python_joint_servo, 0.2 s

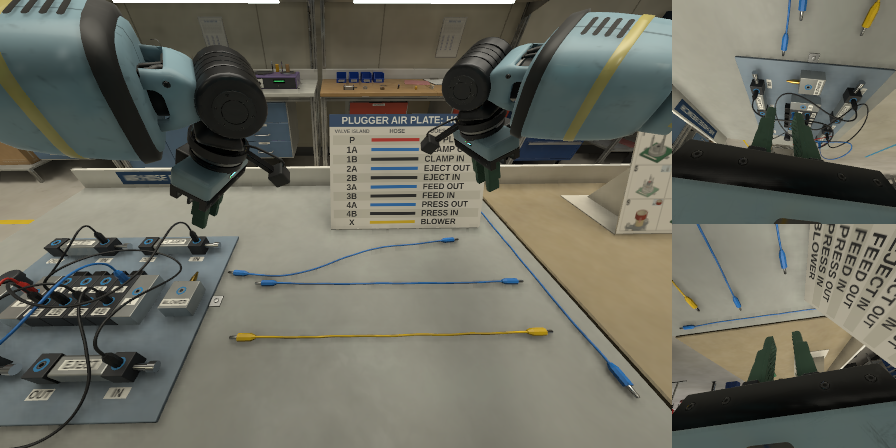R joints 147 29 -113 75 89 -104 -60, 611 -314 196, 6 -49 -87, 99 12 -1, 23. L joints 151 27 -109 99 100 -107 -36, 512 213 193, 9 49 -87, -98 17 0, 23. Torso joints 367. Base. Head -1 41. Camera 213 -1 427, 76 -1 -65, -1 -100 0
right.servo_j([2.562, 0.509, -1.968, 1.304, 1.561, -1.822, -1.039])
right.gripper.move(0.023)
left.servo_j([2.637, 0.474, -1.903, 1.722, 1.737, -1.870, -0.636])
left.gripper.move(0.023)
torso.move(0.367)
base.move(0.000, 0.000, 0.000)
head.move(-0.014, 0.711)

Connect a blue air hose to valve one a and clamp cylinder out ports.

right.servo_j([2.525, 0.478, -1.997, 1.327, 1.512, -1.809, -0.985])
left.servo_j([2.604, 0.423, -1.946, 1.728, 1.690, -1.867, -0.591])
